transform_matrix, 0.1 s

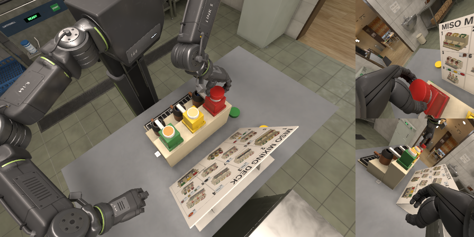R 448 -449 201, 0 0 -100, 34 94 0, 22, tips 13 22 104, 20 57 105, 6 56 105, -9 34 55, -18 33 50. L 459 -11 260, 1 -2 -100, -57 -82 1, 46, tips 13 -9 104, 20 -68 105, 5 -68 105, -8 -35 48, -18 -34 43. Base. Camera 607 -358 750, -35 33 -88, 80 60 -10
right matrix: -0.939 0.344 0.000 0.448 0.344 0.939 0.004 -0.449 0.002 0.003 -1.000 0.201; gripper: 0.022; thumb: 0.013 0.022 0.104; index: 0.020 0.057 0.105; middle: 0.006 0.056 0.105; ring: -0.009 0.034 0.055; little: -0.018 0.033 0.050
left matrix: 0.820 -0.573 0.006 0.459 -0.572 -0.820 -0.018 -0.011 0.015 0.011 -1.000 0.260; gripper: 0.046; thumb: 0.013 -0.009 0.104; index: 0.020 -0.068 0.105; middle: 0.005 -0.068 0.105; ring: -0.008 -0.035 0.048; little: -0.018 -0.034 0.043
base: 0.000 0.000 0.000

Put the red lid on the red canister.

right matrix: -0.939 0.344 -0.001 0.448 0.344 0.939 0.003 -0.449 0.002 0.002 -1.000 0.201; little: -0.018 0.033 0.049
left matrix: 0.819 -0.573 0.002 0.459 -0.573 -0.819 0.000 -0.010 0.002 -0.001 -1.000 0.258; gripper: 0.031; thumb: 0.015 -0.034 0.100; index: 0.019 -0.054 0.103; middle: 0.005 -0.055 0.102
